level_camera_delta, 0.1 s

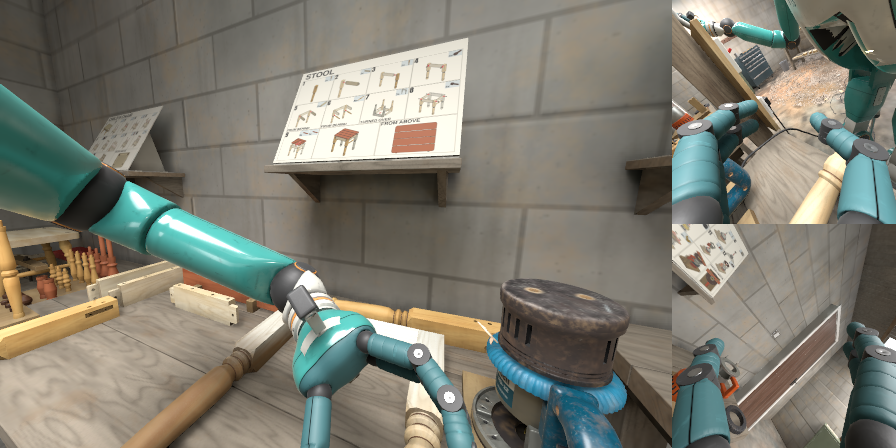R 616 -102 -219, 78 -41 48, 0 -76 -65, 126, tips 0 -75 146, 12 74 147, -12 74 147. L 48 182 125, 45 15 -88, -80 52 -31, 55, tips 0 37 146, 12 -36 147, -12 -35 147. Base. Head 46 9. Camera 1055, 0 16 99, 100 0 0

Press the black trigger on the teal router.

R500501500t500500500i500500500m500500500 L539506482484484500501t500500500i500500500m500500500 B500500500
